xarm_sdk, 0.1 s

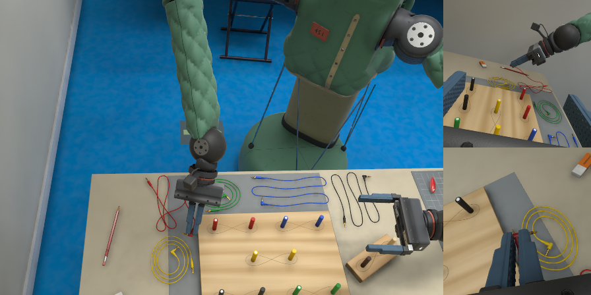R 954 -3 132, 64 26 -73, 37 -93 0, 6. L 770 344 252, 50 -86 -7, -86 -51 6, 110. Camera 1390 244 1122, -55 -26 -79, -53 85 9
right.set_servo_cartesian([953.7, -2.8, 132.1, 179.9, -43.4, 22.0])
right.set_gripper_position(46)
left.set_servo_cartesian([770.2, 343.9, 251.8, 140.2, -84.9, -19.8])
left.set_gripper_position(850)

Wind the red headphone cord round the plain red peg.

right.set_servo_cartesian([946.8, 16.2, 130.1, 180.1, -44.0, 17.3])
right.set_gripper_position(4)
left.set_servo_cartesian([770.8, 343.1, 251.8, 141.4, -84.9, -21.0])
